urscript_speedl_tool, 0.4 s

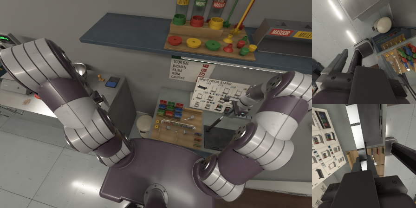R 478 657 332, 1 100 -1, -19 0 -98, 20. L -336 587 333, -1 100 1, 81 0 59, 94. Base. Camera 979, 0 85 53, 100 0 0

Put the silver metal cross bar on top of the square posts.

speedl(in_tool([-0.003, 0.012, 0.020, 0.02, 0.06, -0.01]), a=5) # right
rq_move(255) # right
speedl(in_tool([-0.001, 0.000, 0.000, 0.00, 0.00, 0.00]), a=5) # left
rq_move(0) # left
set_base([0.000, 0.000, 0.000])
